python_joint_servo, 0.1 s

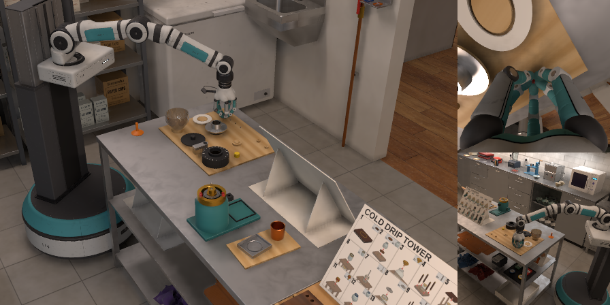R joints -15 73 43 0 64 -37, 766 195 805, 0 0 -100, 61 79 0, 6, tips 0 -12 145, 11 -4 144, 6 8 144, -6 8 144, -10 -3 144. Torso joints 662. Base. Camera 1774 -1989 2146, -35 77 -54, 91 42 1
arm.servo_j([-0.268, 1.268, 0.747, 0.002, 1.125, -0.643])
arm.gripper.move(0.006)
arm.move_thumb(0.000, -0.012, 0.145)
arm.move_index(0.011, -0.004, 0.144)
arm.move_middle(0.006, 0.008, 0.144)
arm.move_ring(-0.006, 0.008, 0.144)
arm.move_little(-0.010, -0.003, 0.144)
torso.move(0.662)
base.move(0.000, 0.000, 0.000)

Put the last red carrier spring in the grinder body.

arm.servo_j([-0.268, 1.262, 0.751, 0.002, 1.127, -0.642])
arm.gripper.move(0.000)
arm.move_thumb(0.000, -0.007, 0.142)
arm.move_index(0.004, -0.002, 0.140)
arm.move_middle(0.002, 0.003, 0.140)
arm.move_ring(-0.002, 0.003, 0.140)
arm.move_little(-0.002, -0.001, 0.139)
